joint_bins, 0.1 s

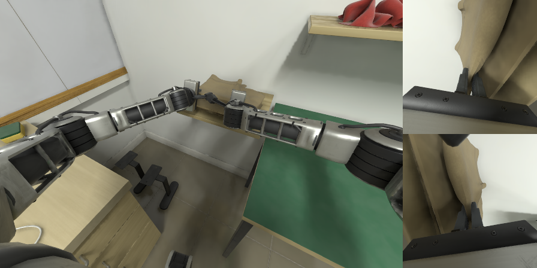R joints 76 7 -95 72 5 -63 7, 667 14 888, 94 2 -34, 34 -8 94, 8. L joints 61 33 -69 78 7 -41 -27, 704 180 887, 94 -7 -35, -34 8 -94, 10. Torso joints 337. Base. Head 14 44. Camera 120 20 1214, 70 17 -69, 24 -97 0

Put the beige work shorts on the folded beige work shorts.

127 127 127 129 126 126 129 0 126 130 129 130 126 130 130 0 128 128 128 128 128 128
